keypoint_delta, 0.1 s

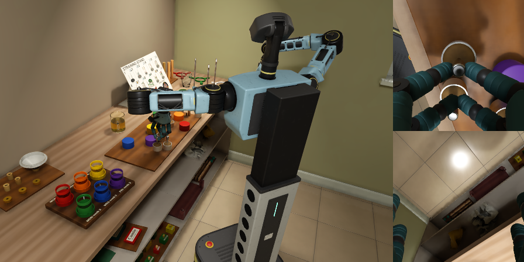R 401 643 1584, 0 100 0, -90 0 -43, 112, tips 19 -66 131, 19 66 131, -19 66 131, -19 -66 131. L -133 821 1298, -9 99 -11, -77 0 64, 8, tips 19 12 130, 19 -12 130, -19 -6 128, -19 5 128. Base. Camera 927, 3 51 86, 100 -6 0

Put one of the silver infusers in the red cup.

R500500499500499501500499501 L473449468506500497494500506t500487495i500521490m500512493r500487494 B500500500
